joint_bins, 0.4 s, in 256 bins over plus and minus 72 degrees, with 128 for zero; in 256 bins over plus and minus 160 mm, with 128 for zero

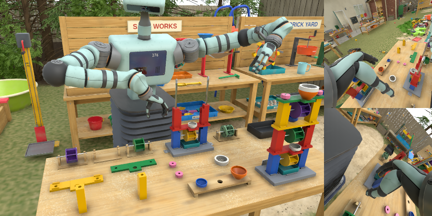R joints 83 58 -80 134 92 -51 22, 314 -29 159, -11 1 -99, 5 100 0, 53, tips 13 6 105, 17 72 105, 4 71 105. L joints 68 98 -42 92 163 -85 16, 476 333 381, -27 -42 -87, -84 54 0, 81, tips 13 10 103, 18 -89 104, 3 -90 105. Torso joints 199. Base. Camera 1275 -373 594, -87 34 -37, 36 93 1

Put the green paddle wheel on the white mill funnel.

115 144 130 108 175 125 70 165 128 128 128 128 128 128 128 128 128 128 128 128 128 128 128 128 255 128 128 128 128 128 128 128 128 128 128 128 128 128
